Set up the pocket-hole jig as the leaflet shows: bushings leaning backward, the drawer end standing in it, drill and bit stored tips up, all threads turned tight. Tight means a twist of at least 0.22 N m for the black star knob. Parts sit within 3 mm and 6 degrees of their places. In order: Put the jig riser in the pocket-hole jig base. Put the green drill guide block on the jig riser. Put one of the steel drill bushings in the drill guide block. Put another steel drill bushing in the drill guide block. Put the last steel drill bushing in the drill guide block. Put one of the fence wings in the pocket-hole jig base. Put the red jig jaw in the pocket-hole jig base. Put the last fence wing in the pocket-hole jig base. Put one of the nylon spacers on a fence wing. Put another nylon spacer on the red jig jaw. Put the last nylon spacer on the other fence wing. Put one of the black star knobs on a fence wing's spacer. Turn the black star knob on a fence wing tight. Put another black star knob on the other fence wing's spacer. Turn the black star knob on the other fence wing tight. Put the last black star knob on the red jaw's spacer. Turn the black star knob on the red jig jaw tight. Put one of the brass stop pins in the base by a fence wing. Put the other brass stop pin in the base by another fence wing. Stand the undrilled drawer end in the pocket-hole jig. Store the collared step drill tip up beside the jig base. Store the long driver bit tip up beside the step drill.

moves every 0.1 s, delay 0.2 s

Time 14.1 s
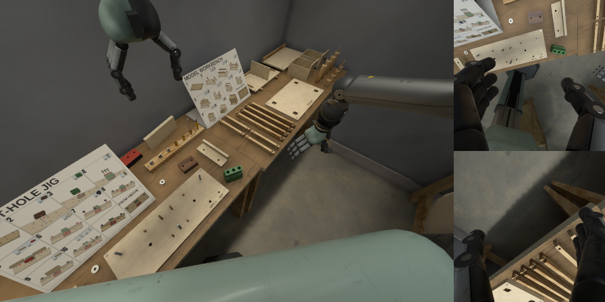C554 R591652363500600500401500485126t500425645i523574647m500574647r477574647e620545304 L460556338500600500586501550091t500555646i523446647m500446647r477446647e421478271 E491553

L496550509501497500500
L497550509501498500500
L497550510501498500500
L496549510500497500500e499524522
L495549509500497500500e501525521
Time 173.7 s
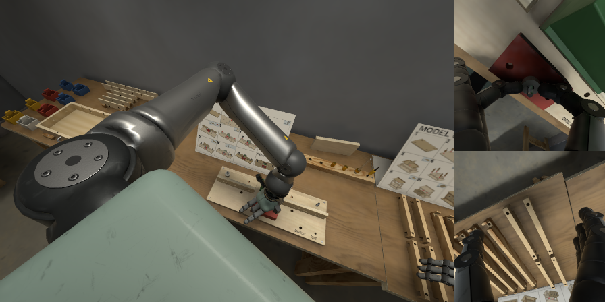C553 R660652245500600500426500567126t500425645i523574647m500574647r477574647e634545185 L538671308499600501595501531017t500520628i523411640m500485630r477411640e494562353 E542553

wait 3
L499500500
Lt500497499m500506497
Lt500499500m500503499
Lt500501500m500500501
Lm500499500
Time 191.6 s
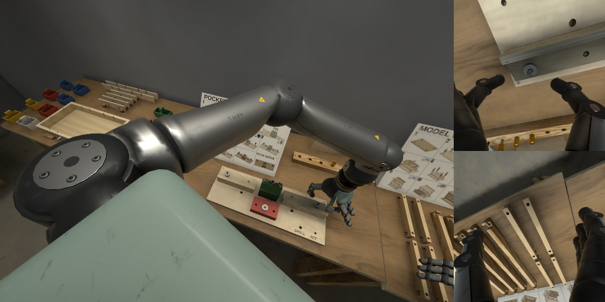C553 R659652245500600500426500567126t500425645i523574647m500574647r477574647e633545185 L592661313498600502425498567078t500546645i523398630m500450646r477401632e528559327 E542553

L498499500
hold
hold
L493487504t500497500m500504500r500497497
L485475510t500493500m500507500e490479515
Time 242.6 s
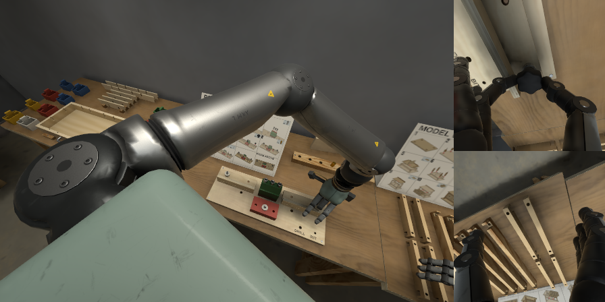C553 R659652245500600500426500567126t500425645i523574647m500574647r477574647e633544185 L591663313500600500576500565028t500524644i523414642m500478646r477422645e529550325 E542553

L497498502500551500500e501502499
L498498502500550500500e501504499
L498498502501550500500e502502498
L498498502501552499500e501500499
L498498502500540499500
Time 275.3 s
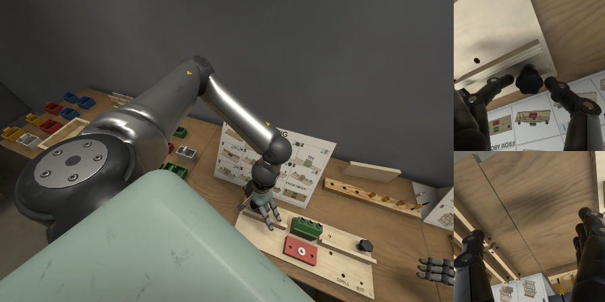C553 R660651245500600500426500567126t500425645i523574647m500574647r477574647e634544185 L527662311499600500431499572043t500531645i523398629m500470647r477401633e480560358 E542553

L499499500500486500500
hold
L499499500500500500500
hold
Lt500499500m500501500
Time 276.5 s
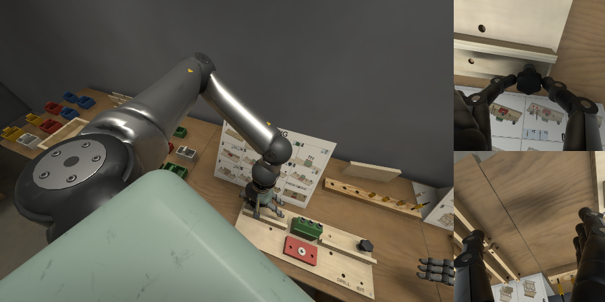C553 R660651245500600500426500567126t500425645i523574647m500574647r477574647e634544185 L527662311499600500404499530033t500526645i523398629m500475647r477401633e481558357 E542553

Lt500492497i500505504m500514495r500499499
Lt500488496i500506505m500521493r500503502
L499500500500501500500i500506505m500520493r500505504
L498500500500518500500t500488496i500506505m500520493r500505504
L498499500500539500500i500506505r500503502
L498499500500550500500i500507505r500502501e505492499
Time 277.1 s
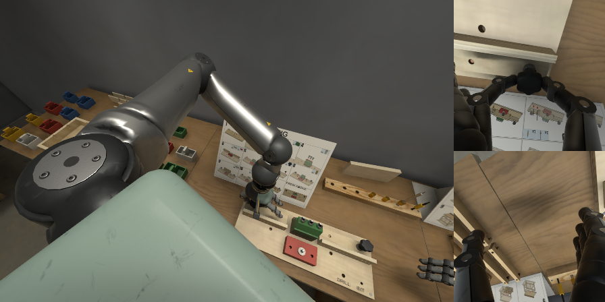C553 R660651245500600500426500567126t500425645i523574647m500574647r477574647e634544185 L527662311499600500406499534029t500524645i523403634m500477646r477408638e481558357 E542553

L499500500500553500500i500507504r500502501
L499499500500553500500i500506504r500503502
L499499499500552500500i500507504r500505503e505490500
L499500499500552500500i500507504
L499499499500553500500i500505503
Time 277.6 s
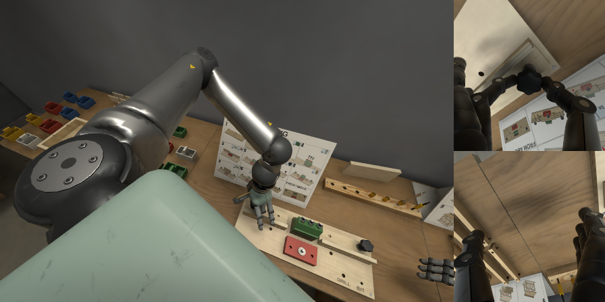C553 R660651245500600500426500567126t500425645i523574647m500574647r477574647e634544185 L527662311499600500472499596029t500524645i523412640m500477646r477411640e483555357 E542553

L499499499500552500500t500487496i500504502r500502501
L499499499500553500500e505492499
L499499499500554500500r500502501
L499499499500553500500e507491498
L499499499500553500500i500501500r500502501
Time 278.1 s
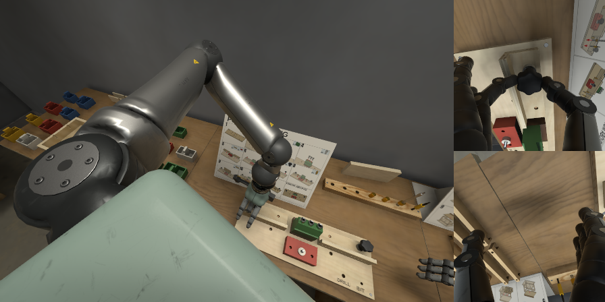C553 R660651245500600500426500567126t500425645i523574647m500574647r477574647e634544184 L527662311499600501565500576029t500524645i523419644m500478646r477416643e486551356 E542553

L498499498500552500500
L498499498500552500500e505491498
L498499498500552500500i500502501r500502501e500499500
L498499498500553500500
L498499498500553500500
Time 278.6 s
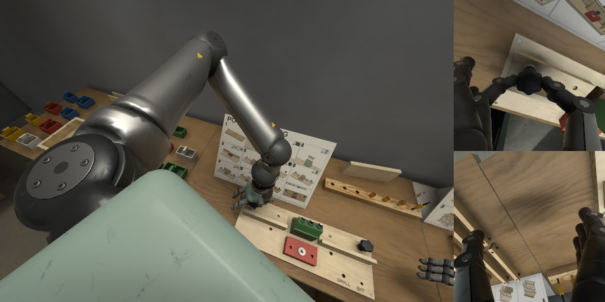C553 R660651245500600500426500567126t500425645i523574647m500574647r477574647e634544184 L527661311500600501599500485029t500524645i523421644m500478646r477418643e489546355 E542553

L498499498500554500500e500499500
L498499498500553500500e495505502
L497499498500553500500
L497499499500553500500
L497499499500552501500
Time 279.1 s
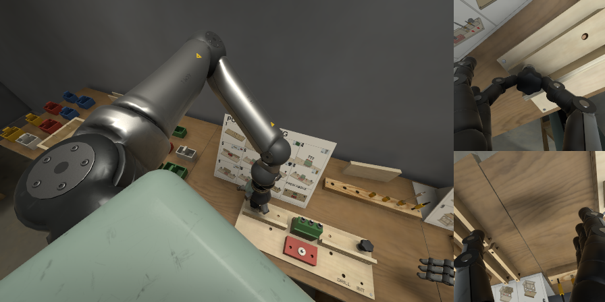C553 R660651245500600500426500567126t500425645i523574647m500574647r477574647e633544184 L527661311501600501541500409029t500524645i523423645m500477646r477419644e488546356 E542553

L497499499500552501500
L497499499500535500500
L497499499500513500500
hold
hold
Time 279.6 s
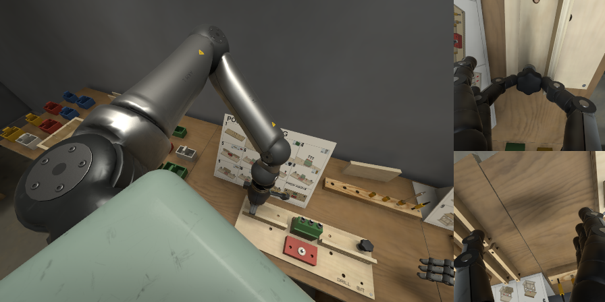C553 R660651245500600500426500567126t500425645i523574647m500574647r477574647e633544184 L527661311500600500462500407029t500524645i523423645m500477646r477419644e489543355 E542553

Lt500490497m500517495r500501500
Lt500496499m500507498
Lt500501500m500500501r500499500
L497500500m500499500r500499500
Lt500501500
Lt500501500m500500499
Lt500503500m500499499
Lt500507500i500494497m500496499r500495497
Lt500506500i500486492m500495500r500489493
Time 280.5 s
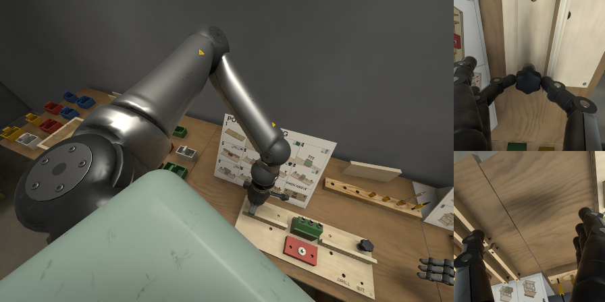C553 R660651245500600500426500567126t500425645i523574647m500574647r477574647e634544185 L527661311500600500462500408033t500525645i523423645m500474647r477419644e490543355 E542553

Lt500504500i500481488m500497500r500488492
L499499500500499500500i500482488r500488492
L499499500500482500500i500487491r500488491
L499499500500461499500r500491493e498505501
L499500500500451499500i500496497r500494495
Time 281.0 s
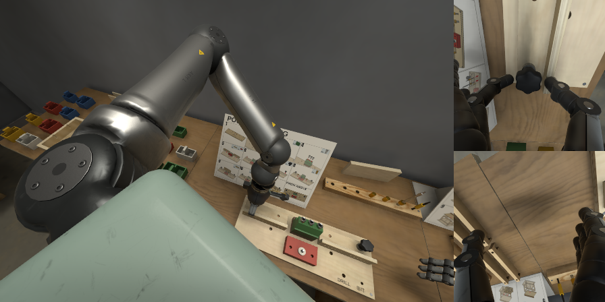C553 R660651245500600500426500567126t500425645i523574647m500574647r477574647e634544185 L527661311500600500466500406043t500531645i523404634m500470646r477406636e490543355 E542553

L499500500500448500500
L498500499500447500500i500499499r500498498
L499499499500449499500
L499499500500448499500e496507502
L498500500500448500500i500499499
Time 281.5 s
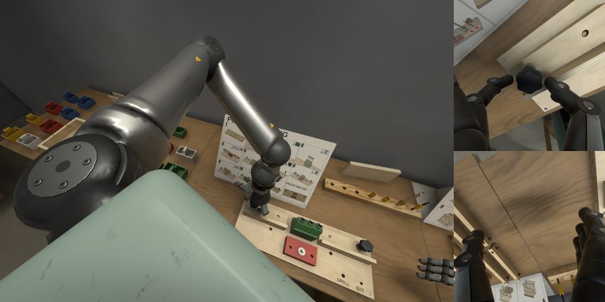C553 R660652245500600500426500567126t500425645i523574647m500574647r477574647e634544185 L527662311500600500556500417043t500531645i523398630m500470646r477398630e487548356 E542553

L499499499500447500500
L499499500500448500500i500498498
L498500500500448499500e496507501
L498500500500448499500
L499499499500448500500
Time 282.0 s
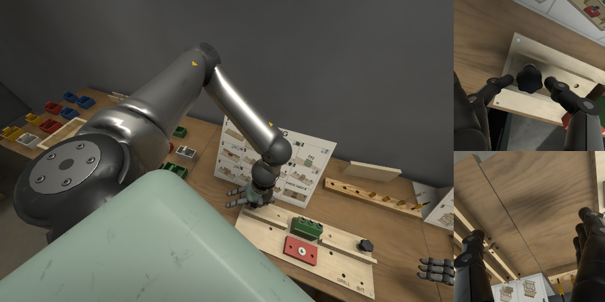C553 R660651245500600500426500567126t500425645i523574647m500574647r477574647e634544185 L527662311500600501600500502043t500531645i523399631m500470646r477398629e485552357 E542553

L499499500500448500500e497507501
L499499500500447499500
L498500500500448500500
L499500500499447500500e496506501
L499500500500448500500
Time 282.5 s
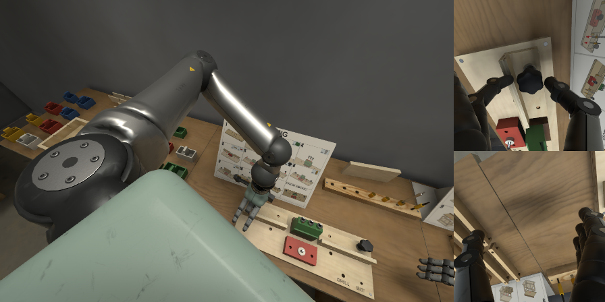C553 R660652245500600500426500567126t500425645i523574647m500574647r477574647e634544185 L527662311500600501553499585043t500531645i523399631m500470646r477398629e482557357 E542553

L499499500500447499500
L499499500500448499500
L498500500500447500500e499500501
L499500500500448500500e505492500
L499499499500448500500
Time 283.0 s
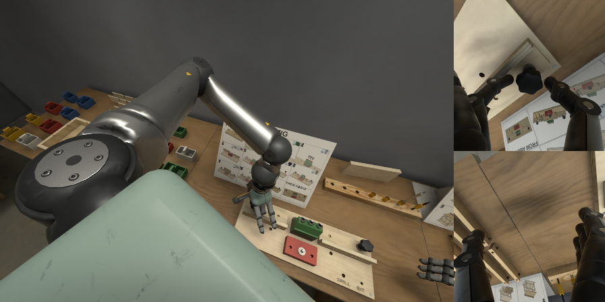C553 R660651245500600500426500567126t500425645i523574647m500574647r477574647e634544185 L527662311499600501457499590043t500531645i523399631m500470646r477398629e480561357 E542553

L499499499500449500500e497504501
L498500500500465499500
L498500500500486499500
hold
L499499500500500500500
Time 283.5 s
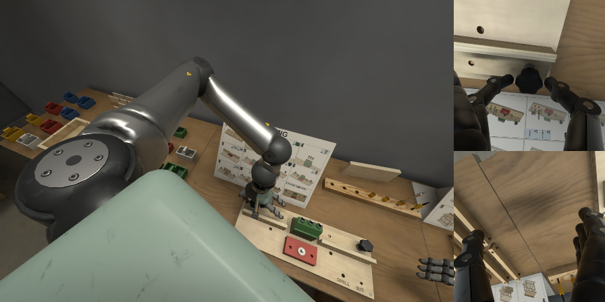C553 R660652245500600500426500567126t500425645i523574647m500574647r477574647e634544185 L527662311500600501405499532043t500531645i523399631m500470646r477398629e480561357 E542553

Lt500499500i500498498m500501500
Lt500496500m500504500
Lt500495500m500505500
hold
Lt500495500m500505500
Lt500495500m500505500
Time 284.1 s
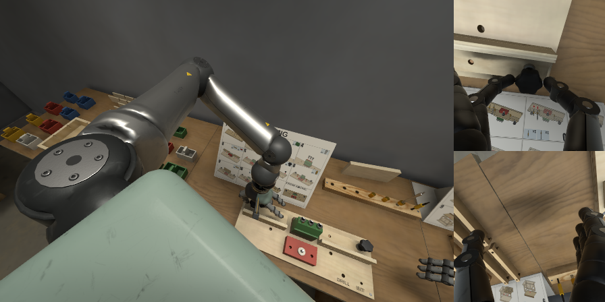C553 R660652245500600500426500567126t500425645i523574647m500574647r477574647e634544185 L527662311499600500405499531038t500528645i523400631m500473646r477398629e480561357 E542553

Lm500500501
Lt500498499i500498498m500503499
Lt500494498i500500499m500511497r500504503
Lt500489496i500503503m500519493r500506505
L499500499500501500500t500488496i500506505m500520493r500506505
L499500499500518500500t500487496i500506505m500520493r500506505
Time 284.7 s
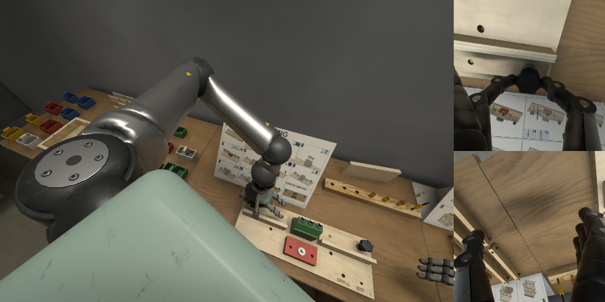C553 R660652245500600500426500567126t500425645i523574647m500574647r477574647e634544185 L527662311499600500405499531031t500525645i523400632m500476647r477398629e480561357 E542553

L498499500500539500500i500506505r500506505e504494499
L498499500500550500500i500505504r500507505
L499499499500552500500r500507504
L499499499500552500500i500502501r500507504e506491499
L499499499500552500500r500507504
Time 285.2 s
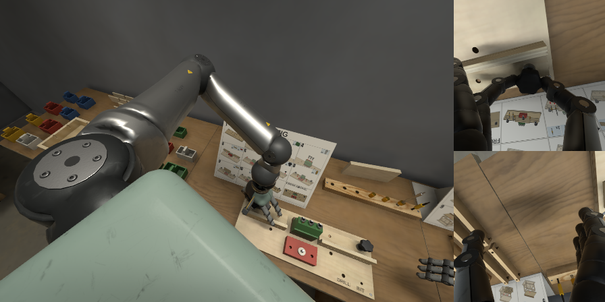C553 R660651245500600500426500567126t500425645i523574647m500574647r477574647e634544185 L527662311499600500431499572029t500524644i523409639m500477646r477407637e481559357 E542553

L499499499500553500500i500501501r500507504
L499499499500554500500i500504502r500507504
L498499499501552500500r500507503e505491500
L498499499501553500500i500502501
L499499499500552500500i500503502m500518494
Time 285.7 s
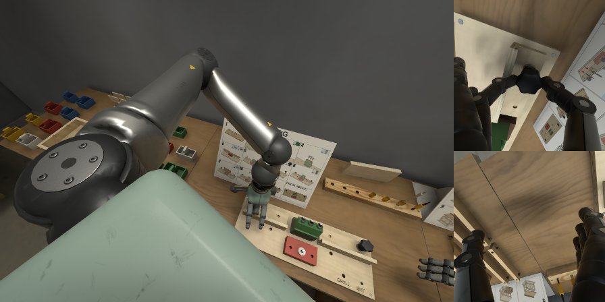C553 R660651245500600500426500567126t500425645i523574647m500574647r477574647e634544184 L527662311499600500522500597029t500524645i523412640m500477646r477417643e483555357 E542553

Re501500503 L499499499500553500500i500504502r500501501e505491499
L498499499500553500500i500503502
L498499499500553500500
L498499498500553500500e507491498
L498499498500553500500
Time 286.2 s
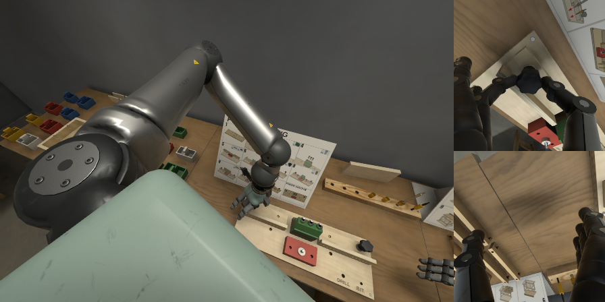C553 R660652245500600500426500567126t500425645i523574647m500574647r477574647e634545184 L527663311500600501594500534029t500524645i523418644m500477646r477422645e486551356 E542553

L498499499500552500500i500499499
L498499499500553500500
L498499498501552500500e501504500
L498499499501552500500i500501500
L497499499500553500500
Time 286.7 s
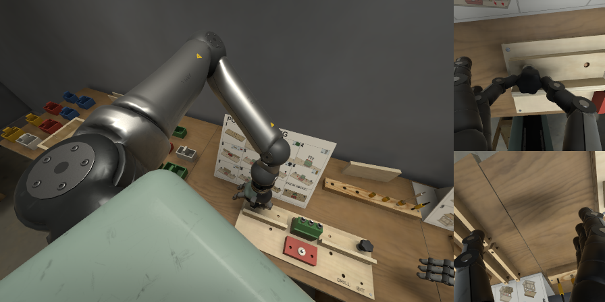C553 R660651245500600500426500567126t500425645i523574647m500574647r477574647e634545184 L527662311500600500579500439029t500524645i523417643m500477646r477422645e488546355 E542553

L497499499500553501500i500503501m500519493e500500500
L498499499500553501500i500504502
L497499499500551500500
L497499500500534500500
L498499500500513500500
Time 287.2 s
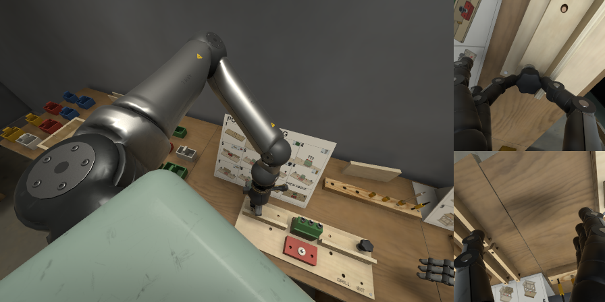C553 R660651245500600500426500567126t500425645i523574647m500574647r477574647e633544184 L527662311500600500491500400029t500524645i523419644m500477646r477422645e488546356 E542553

hold
L498499500500500500500
Lt500490497i500501500m500517495
Lt500496499m500507498
Lt500501500i500499500m500499500
L498500500i500499500
L498500500t500501500
Lt500501500m500500499
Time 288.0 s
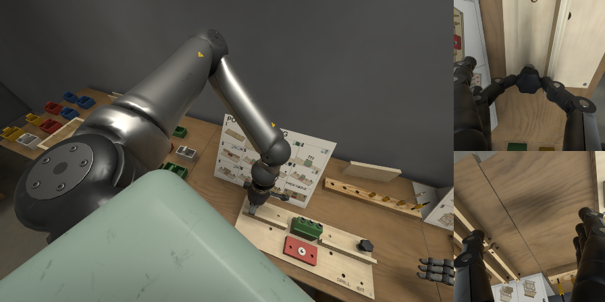C553 R660651245500600500426500567126t500425645i523574647m500574647r477574647e634544184 L527662311500600500462500408032t500525645i523421645m500475647r477422645e489545355 E542553

Lt500502500m500498500
Lt500506500i500495497m500495500r500494497
Lt500506500i500487493r500486492
Li500486492m500497500r500481488
L499499500500499500500i500487491m500499500r500482488
L499499500500482500500t500501500i500492494r500487491
L499499500500461499500i500491493
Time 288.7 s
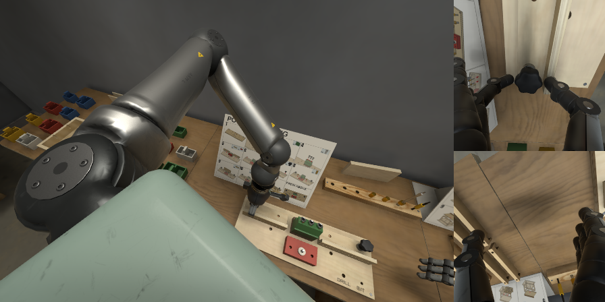C553 R660651245500600500426500567126t500425645i523574647m500574647r477574647e634545184 L527662311500600500462500407043t500531645i523409639m500470647r477408637e489545355 E542553

L498500500500450499500i500492493r500496497
L498500499500448500500
L499500499500448500500i500497497
L499500500500448499500
L499499500500447499500
